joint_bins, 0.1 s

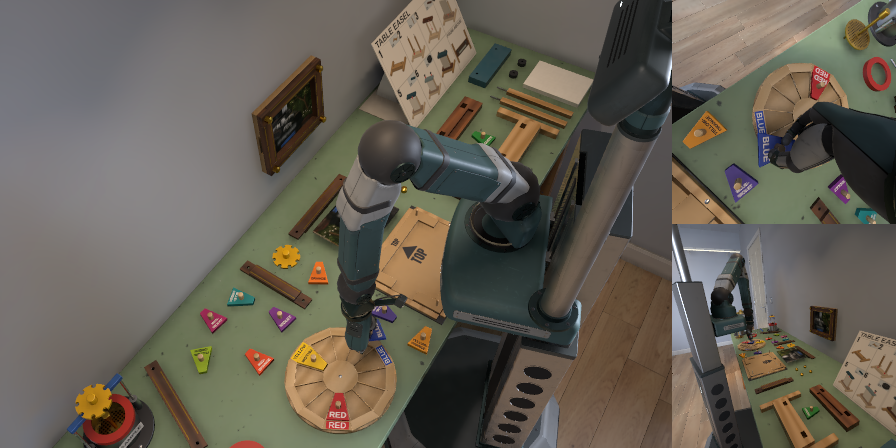R joints -39 43 134 4 -43, 288 167 86, -9 -60 -80, 12 79 -60, 0, tips 21 39 123, 18 60 109, 6 44 74. Torso joints 765. Base. Camera 128 846 1424, 19 -57 -80, -96 -27 -3

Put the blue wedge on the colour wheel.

122 134 122 129 130 0 128 128 128 128 128 128 128 128 128 128 128 128 128
